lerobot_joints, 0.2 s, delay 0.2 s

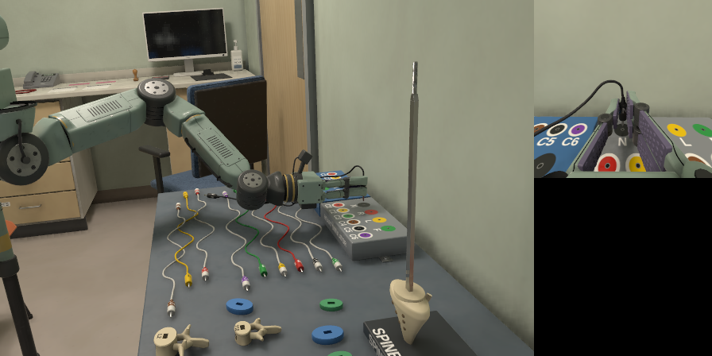R joints -40 102 119 102 8 -60 56, 963 -39 851, 100 0 -6, 0 -100 1, 11. Torso joints 566. Base. Camera 608 -1082 1221, 13 94 -30, 99 -16 -6
{"j1.pos": -40.1, "j2.pos": 102.1, "j3.pos": 118.7, "j4.pos": 102.1, "j5.pos": 7.7, "j6.pos": -59.9, "j7.pos": 56.3, "grip.pos": 9, "t1.pos": 566.3, "forward.pos": 0.0, "left.pos": 0.0, "turn_left.pos": 0.0}

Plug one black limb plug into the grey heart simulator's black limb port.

{"j1.pos": -39.9, "j2.pos": 100.9, "j3.pos": 119.3, "j4.pos": 101.6, "j5.pos": 8.9, "j6.pos": -60.2, "j7.pos": 55.9, "grip.pos": 0, "t1.pos": 566.3, "forward.pos": 0.0, "left.pos": 0.0, "turn_left.pos": 0.0}
